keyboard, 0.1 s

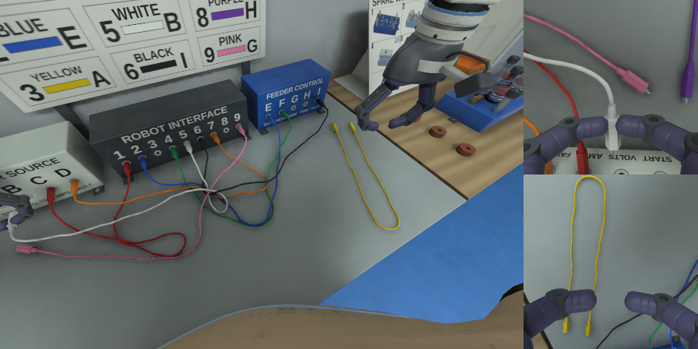R 218 240 282, 0 100 0, -98 0 -18, 22, tips 0 -20 129, 0 19 130. L -459 354 147, 9 99 4, -88 10 -46, 6, tips 0 12 130, 0 -10 131. Base. Camera 415, 0 80 60, 100 0 0

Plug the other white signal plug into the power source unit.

L> a6 f5 w9 x6
